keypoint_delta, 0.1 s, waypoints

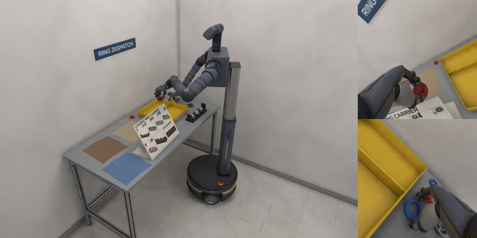R -59 1228 2395, 0 100 0, -92 0 40, 50, tips 15 12 124, 24 78 126, 7 77 125, -10 41 57, -21 41 51. L -157 919 1891, -13 99 5, 93 14 -35, 20, tips 15 -28 125, 24 -61 126, 6 -64 125, -10 -43 56, -22 -42 51. Base. Camera 1246, 0 51 86, 100 0 0

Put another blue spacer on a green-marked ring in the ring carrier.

R500498500487499506513499494t501515498i500492499m500493499r500502500l500500500 L500500500485499506513503496t500488497i499505498m500506498r500501500l500500500 B500500500
